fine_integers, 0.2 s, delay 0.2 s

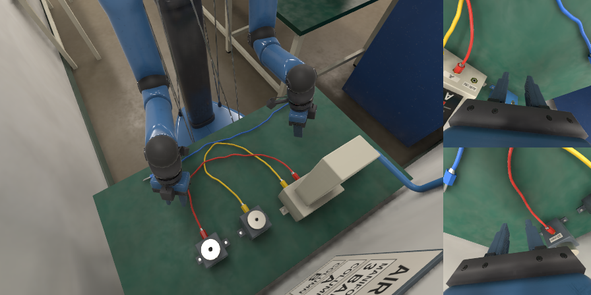R 496 -340 101, 21 -16 -97, 62 79 0, 36. L 491 135 101, 21 16 -97, -61 79 0, 36. Base. Camera 719 -290 767, -41 21 -89, 51 86 -3
49582,-33978,10065,9409,27328,-1197,3555,49087,13518,10088,-9276,27365,1182,3555,0,0,0

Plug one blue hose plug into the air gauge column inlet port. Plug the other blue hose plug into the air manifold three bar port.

41693,-35494,9584,14993,24921,-2024,3555,41830,19703,9658,-14801,25056,1929,3555,0,2,1
